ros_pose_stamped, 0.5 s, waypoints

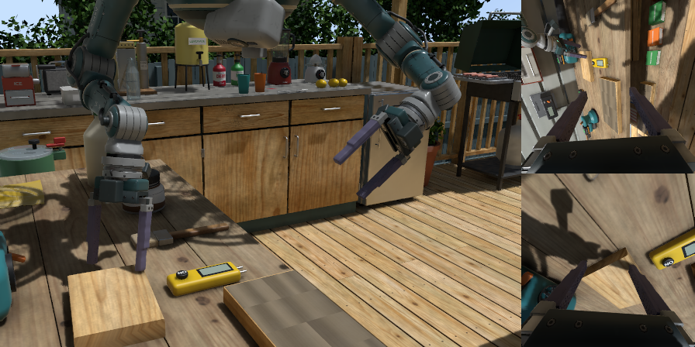R 213 -312 43, 22 -19 -96, 69 72 1, 80. L 318 87 168, -3 -79 -61, -1 61 -79, 80. Camera 1005 -446 431, -85 43 -29, 45 89 1
right_pose: {position: {x: 0.2128, y: -0.3116, z: 0.0433}, orientation: {x: 0.368, y: 0.918, z: -0.047, w: 0.138}}
right_gripper: {position: 0.0799}
left_pose: {position: {x: 0.3183, y: 0.0868, z: 0.1680}, orientation: {x: -0.001, y: -0.898, z: 0.441, w: 0.016}}
left_gripper: {position: 0.0800}

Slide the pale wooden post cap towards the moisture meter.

right_pose: {position: {x: 0.2136, y: -0.3124, z: 0.0510}, orientation: {x: 0.314, y: 0.939, z: -0.050, w: 0.130}}
right_gripper: {position: 0.0800}
left_pose: {position: {x: 0.3177, y: 0.0875, z: 0.1679}, orientation: {x: -0.003, y: -0.899, z: 0.437, w: 0.014}}
